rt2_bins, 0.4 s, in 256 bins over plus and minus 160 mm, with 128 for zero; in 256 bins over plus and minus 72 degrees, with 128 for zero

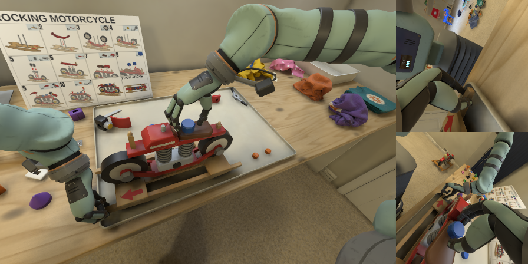R 467 -158 200, -1 0 -100, 13 99 0, 37, tips 11 14 104, 20 64 105, 6 65 105. L 415 53 32, -1 -34 -94, 100 -2 0, 0, tips 13 -31 104, 13 -49 105, 5 -38 53. Base. Head -25 31. Camera 237 -40 453, 58 -37 -73, -41 -90 13

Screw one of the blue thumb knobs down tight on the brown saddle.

0 128 128 129 128 128 197 134 128 128 128 128 128 128 128 128 128 128 128 128 128 128 128 255 128 128 128 128 128 128 128 128 128 128 128 128 128 128
